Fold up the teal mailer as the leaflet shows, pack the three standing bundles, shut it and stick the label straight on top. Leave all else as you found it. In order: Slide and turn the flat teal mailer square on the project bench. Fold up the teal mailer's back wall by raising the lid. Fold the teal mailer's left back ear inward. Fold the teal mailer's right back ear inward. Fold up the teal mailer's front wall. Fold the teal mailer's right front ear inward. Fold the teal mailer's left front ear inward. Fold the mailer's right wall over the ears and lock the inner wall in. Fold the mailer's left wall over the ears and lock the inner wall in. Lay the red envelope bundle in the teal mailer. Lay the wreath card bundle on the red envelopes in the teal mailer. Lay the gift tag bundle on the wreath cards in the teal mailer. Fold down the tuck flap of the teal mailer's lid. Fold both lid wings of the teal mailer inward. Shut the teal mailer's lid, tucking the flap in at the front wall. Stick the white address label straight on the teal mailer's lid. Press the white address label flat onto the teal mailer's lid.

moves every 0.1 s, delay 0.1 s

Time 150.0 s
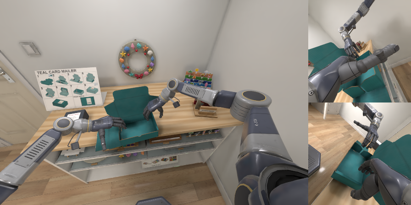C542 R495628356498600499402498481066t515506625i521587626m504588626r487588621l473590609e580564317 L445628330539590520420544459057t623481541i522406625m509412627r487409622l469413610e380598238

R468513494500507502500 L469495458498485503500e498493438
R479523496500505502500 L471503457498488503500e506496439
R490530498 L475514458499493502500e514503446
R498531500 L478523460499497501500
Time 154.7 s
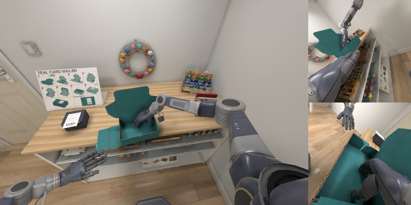C542 R484648356497600500401497490065t514507624i521587626m504587626r487588621l473590609e572576319 L420662292533591525428541444028t556396574i527356597m504350607r483355597l460377585e383587201

R504512498499499502500 L500520514e501517516
L497510522e497511520
L495502525e494505521
Rt504497501 L496496522e494501517
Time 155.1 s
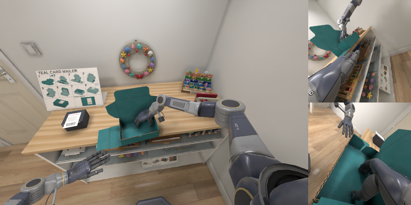C542 R484648356496600500401496489066t514506624i521587626m504587626r487588621l473590609e572577320 L420671298534590526429543444028t556396574i527356597m504350606r483355597l460377585e383595209

L497488513e495495508
L495482506e495489501
R505512497 L490476507r499500500e495489501
L486473512500502500500e495493504
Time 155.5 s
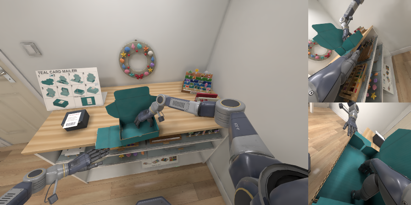C542 R484648356497600500401497489066t514506625i521587626m504587626r487588621l473590609e572576320 L417667304533591526429542444028t556396574i527356597m504350606r483355598l460377585e381593214

Rt504497500 L488472516500504500500
L492471520500505500500m500496494
L497471523500507500500m500494493e493493522
Rt505497500 L501472525501508500500m500494492e495497526
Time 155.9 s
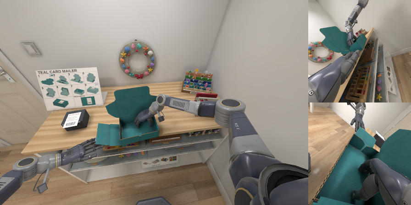C542 R484648356497600500401497489066t514506624i521587626m504587626r487588621l473590609e572576320 L412653312535591524425542449027t556396574i528357597m505351608r482356598l460377585e377588221

Rt505498500 L506475526501509500500i498500500m500493491e496498532
L511479528500511500500i498500500m500494491e498501536
Rt503501501 L514483528500511500500m500495491
Rt502502501 L517485528500510500500
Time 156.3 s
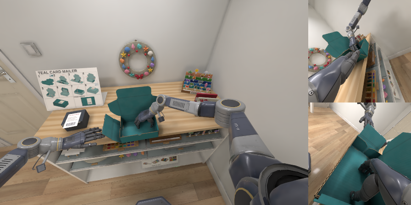C542 R484648356497600500401497489069t517503624i521587626m504587626r487588621l473590609e572576320 L414644322537591519419542460028t556396574i527357597m505349605r482356598l460377585e376588232

Rt501502501 L520487528500508500500m500500497
Rt501503501 L521491525500506500500m499498495
Rt500504501 L514495514500504500500m499498497
L505499504
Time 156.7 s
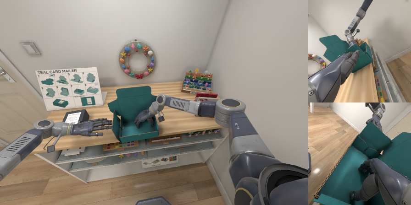C542 R484648356497600500401497489069t517503624i521587626m504587626r487588621l473590609e572576320 L422638334540591514414542471030t556396574i526357597m505347599r482356598l460377585e377587248

Rt499504501
Rt499504501 Lm500499500
Rt499505501
Lm500500501
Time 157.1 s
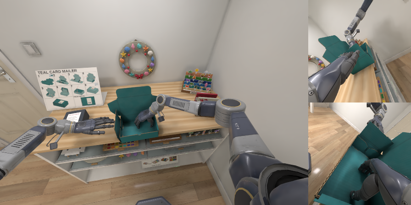C542 R484648356497600500401497489068t516504625i521587626m504587626r487588621l473590609e572576320 L423638335540591513414542472030t556396574i526357597m504345597r482356598l460377585e377587250

Rt499506500
Lm501500501
Rt498506500 Lm501501502
Rt498507500 Lm501501502
Lm501501502
Lm500502503
Lt504502501i500502502m500502503
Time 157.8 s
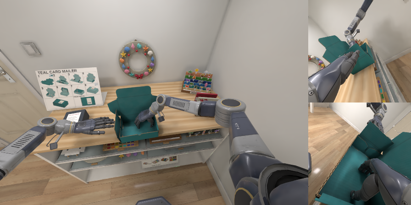C542 R484648356498600500401498489067t516505624i521587626m504587626r487588621l473590609e572576320 L423638335540590514414543472030t556396574i526357597m504345600r482356598l460377585e377587250

Rt498507501 Lt519520512i499507508m500508508r501502502
Rt497508501 Lt521549531i497521519m500523518r502511510l502503504
Lt498577544i496530522m500535520r504525519l506509510
Lt454591539i496524516m500531514r504531519l510516515
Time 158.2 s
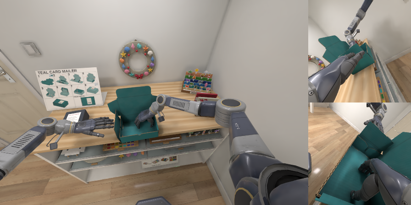C542 R484648356498600500401498490067t516505624i521587626m504587626r487588621l473590609e572576320 L423638335540590514414543472040t573414586i525364606m504355610r483359601l460378586e377587250

Lt440572521l509512510
Lt459538505i499508504m500511503r502514505l505506505
Rt497509500 Lt480516497i500507503m500512502r501506502l503505503
Lt492502499i500507503m500512502r500505502
